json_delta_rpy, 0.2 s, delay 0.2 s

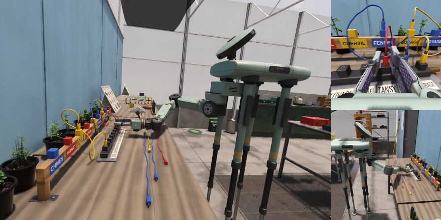R 827 -38 899, 99 -11 -5, -11 -99 1, 22. Base. Camera 682 1023 1174, -14 -98 -16, -99 13 8

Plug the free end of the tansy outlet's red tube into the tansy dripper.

{"arm": {"position": {"x": -6.5, "y": -0.6, "z": 26.4}, "rotation": {"roll": 0.3, "pitch": 0.5, "yaw": 2.1}, "grip": 0.16}}
